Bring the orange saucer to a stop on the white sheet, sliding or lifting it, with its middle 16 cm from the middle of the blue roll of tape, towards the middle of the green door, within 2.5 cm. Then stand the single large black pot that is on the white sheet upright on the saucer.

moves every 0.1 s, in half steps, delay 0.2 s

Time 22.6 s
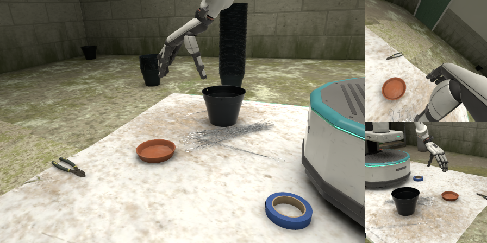C523 R494554486501600500408501540136t521485675i530648677m506649678r482650673l460647646e582409445

hold
R486508503501500503500t500504501i500495501m500495500r500495500l500497502
R461518509503500503500t500505501l500496502
R445526511505500504500t500510501i500494501m500490500r500495500l500493504
R440526513506502507500i500494500m500495500r500495500l500498501
R440528513507502509500t500505500i500490500m500491500r500490500l500495502
R440530513509502510500t500505500i500496500r500490500l501493503
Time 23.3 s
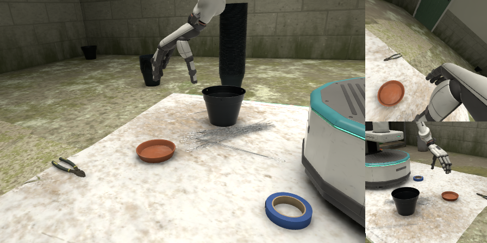C523 R484559487498600502409497541125t521494677i530640678m506640678r482643673l460641649e577417446

R442534512509502510500t500509500i500494500m500490500r500488500l501496502
R444538508509502510500t500506500i500495500m500495500r500495500l500496502
R448544504510502511500t500508500i500490500m500491500r500492500l500493503
R452548499510502513500i500489500m500495500l500492503
R463554490511502514500t500510500i500489500m500490500r500490500l500493503
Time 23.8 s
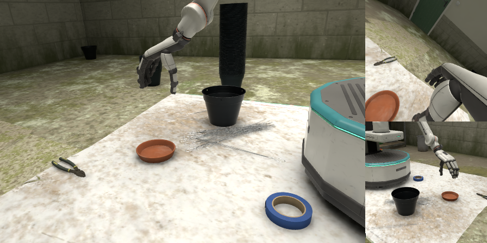C523 R468568490490599509410488541105t522503677i530629678m506630678r482629673l460634653e570433445

R473560482513502516500t500506500i500499500m500495500r500495500l500494501
R490564474514502517500t500510500i500497500r500495500l500493501
R508562466513502516500t500501500i500498500m500498500l500500499
R524558460511502514500t500505500i500491500m500493500r500493500l499500498
R535554459510502513500t500508500i500489500m500488500r500488500l499499498
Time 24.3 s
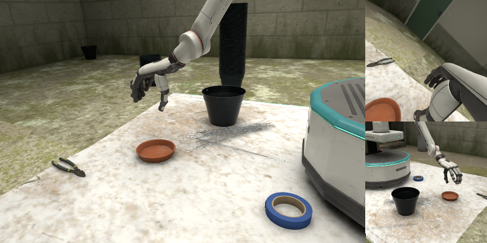C523 R462582486479596518413474541085t521514677i530621678m506621678r482620673l462619657e565446443

R542548459509500510500t500511500i500489500m500488500r500488500
R545542461508500508500t500511500i500488500m500488500r500488500l500492499
R548540460508500508500t500510500i500487500m500488500r500488500l500490500
R552536461506502507500t500509500i500487500m500488500r500488500l500489500
R554536462504502506500t500510500i500493500m500494500r500495500l500489500
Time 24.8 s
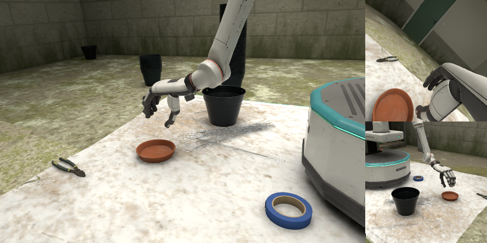C523 R471594476470592526416462539057t522526677i530604678m506605678r482604673l461613655e563453438

R552532461504500506500t500510500i500496500m500495500r500496500l500489500
R554530462505500504500t500506498i500494498m500497499
R553528464505502504500t501517495i500488497m500492498
R537522475503502503500t500499500i500499500m499500500
R515510491t500508499i500498500m500499500
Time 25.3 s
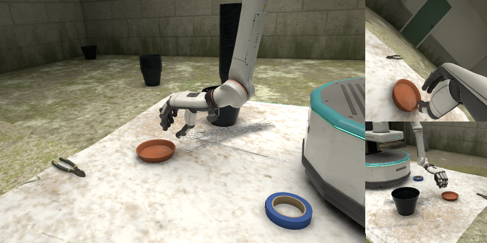C523 R487603465465588531420454538027t522542675i530589677m506593677r482594673l461597655e561460432

R503504499t499492503i500507502m500502501
Rt499496502
hold
hold
R492514488
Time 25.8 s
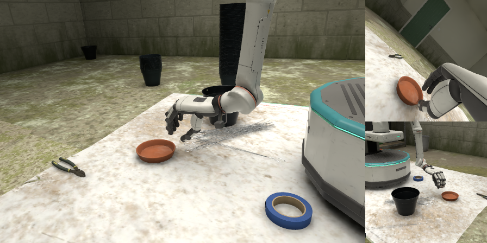C523 R489604464464588532420454538032t521540677i530593678m506593678r482594673l461597655e560461431

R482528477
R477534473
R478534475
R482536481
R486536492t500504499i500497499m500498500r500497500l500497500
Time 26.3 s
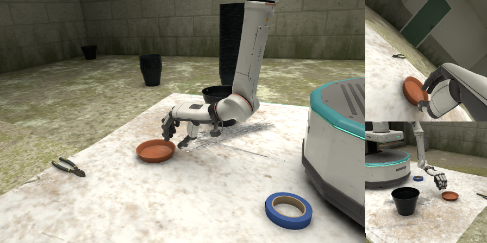C523 R484611459465588532420454538032t521539677i530593678m506593678r482594673l461597655e560469426

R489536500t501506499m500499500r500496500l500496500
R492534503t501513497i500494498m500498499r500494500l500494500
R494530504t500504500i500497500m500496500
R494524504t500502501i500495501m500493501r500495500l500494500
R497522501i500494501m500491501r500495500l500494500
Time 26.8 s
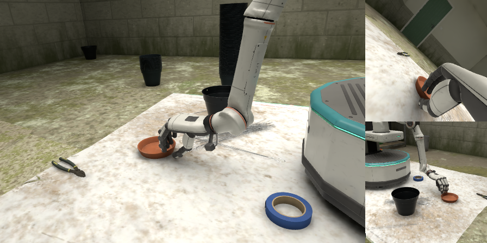C523 R481619459464588532420453538019t522549675i530588677m506591677r482588673l461591655e562479425

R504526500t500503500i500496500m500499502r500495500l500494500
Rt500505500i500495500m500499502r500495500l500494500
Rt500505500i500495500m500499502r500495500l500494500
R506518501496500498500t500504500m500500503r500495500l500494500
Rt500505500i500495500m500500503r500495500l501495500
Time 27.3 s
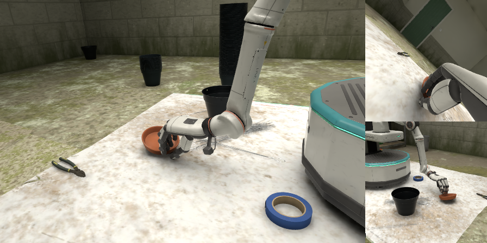C523 R480620459463587533420452537010t522551677i530582678m506583675r482582673l460583655e562481424

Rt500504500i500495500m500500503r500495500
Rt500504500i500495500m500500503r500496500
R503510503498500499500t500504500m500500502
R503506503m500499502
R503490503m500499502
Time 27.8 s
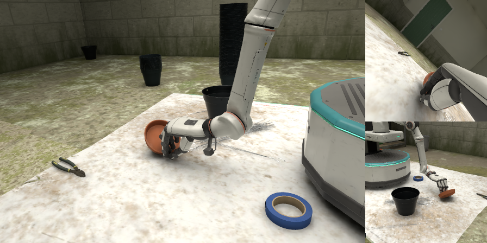C523 R480621459464587533420453537000t522558677i530575679m506577676r482574673l461577655e562482425

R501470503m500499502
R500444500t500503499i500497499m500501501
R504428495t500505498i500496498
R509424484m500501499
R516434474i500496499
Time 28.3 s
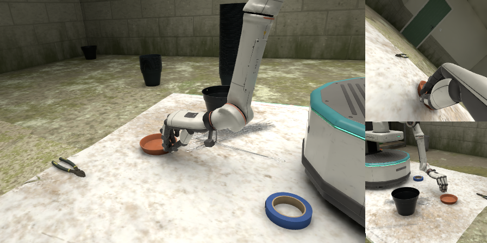C523 R481610459463587532420453537000t522559677i530575679m506576678r482574673l461577655e560470425

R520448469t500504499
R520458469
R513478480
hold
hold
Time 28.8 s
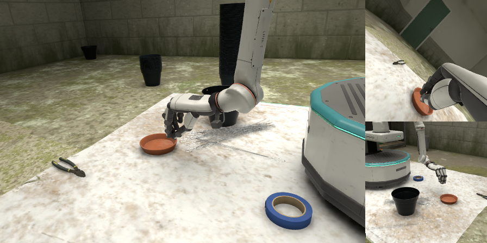C523 R485597452464587532420453537000t521559677i530574679m506577677r482574673l461577655e558455421

hold
R504508526500508500500i499497499
R505516554500518500500t500499500i499502500m500504501r500505500l499505500
R506522570500524500500t500488500i500509500m500511501r500510500l499511500
R507522573500524500500t500481501i500511499m500515501r500517500l500516500
R510522568500522500500t500483500i500517501m500512500r500514500
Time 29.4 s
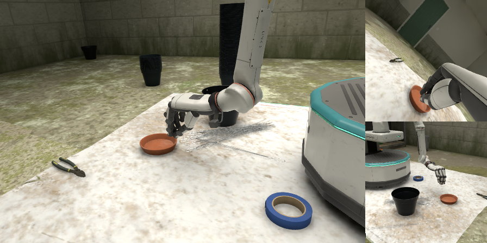C523 R486600459467588535423453544000t521558677i530576679m506579678r482576673l461579655e559458424

R506516555500520500500i500512500r500510500l500510500
R504510530502512501500
hold
hold
hold
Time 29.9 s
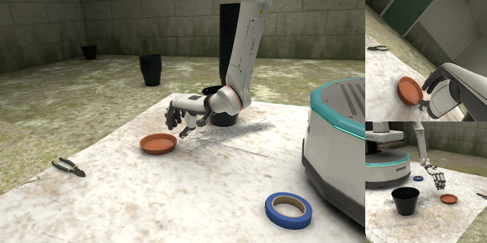C523 R488604473473588539431454556032t521540677i530593678m506593678r482593673l461597656e560463427

R489514491500500500500
R478528481
R473536477
R472536479
R478536486
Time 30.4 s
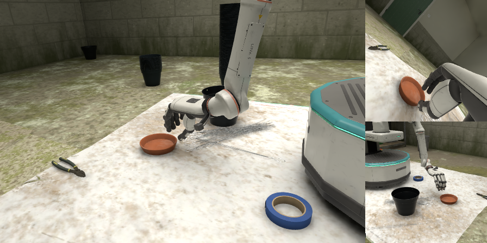C523 R485608471473588540432453556032t521540677i530593678m506593678r482594673l460597656e560469424

R485536495t500503500i500496500m500497500r500497500l501496500
R488536502t500505499i500497499m500499500
R491534505t501513497i500493498m500497499r500494500l500494500
R495530507t500504500i500495500m500496500
R496524505t500504501i500495501m500493500r500495500l500494500
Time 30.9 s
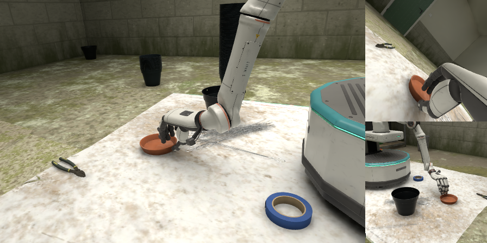C523 R480618469473588540431454556026t521543676i530590678m506591678r482591673l461593655e562481422

R497516503t500496501i500502500m500501500l500497500
R499512502t501510497i499494498m500497499r500495500l500495500
Rt503523492i499486495m500493497
Rt503523492i499485496r500496500l500497500
Rt503527489i500485495m500492497r500494498
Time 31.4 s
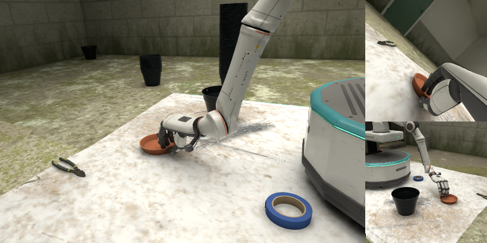C523 R479622469473588540431454556009t521555674i529584677m506587677r482584673l461586656e563486423

R500492500t503525489r501492497
R502474501t503526489i499483494m500495499l500498500
R500450500i499482493
R501430498i499481493m500495499l500497500
R504424491t502526489i499479492m500494498
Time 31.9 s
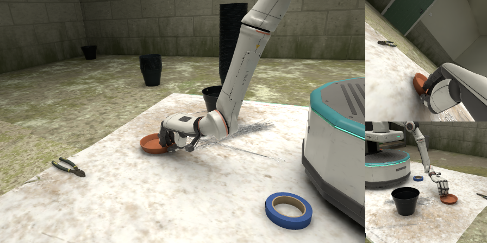C523 R479618470473588540431453556000t523560673i530582677m506579675r483582673l461583656e561480423

R509424480t502526488i498478491m500492496r500497499
R514436469
R518450464
R514466473t502525489m501490495
R506486487
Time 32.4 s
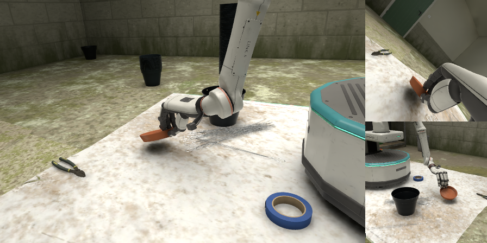C523 R482602465472588539431453556000t523561673i530583678m505581677r483580672l461581656e558462421

hold
R500500500
hold
R508498486m501489494r500499500
R522498459502502501500
